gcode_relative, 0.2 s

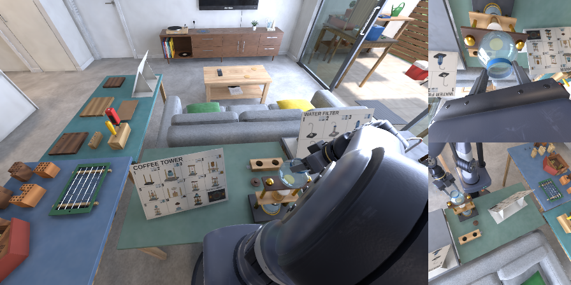R 291 -165 399, 36 15 -92, -41 91 -1, 54. Base. Camera 18 147 845, 66 -5 -75, -8 -100 0

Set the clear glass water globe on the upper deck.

G91 G1 X0.2 Y0.4 Z-11.5 A0.0 B0.0 C0.0 S44.1
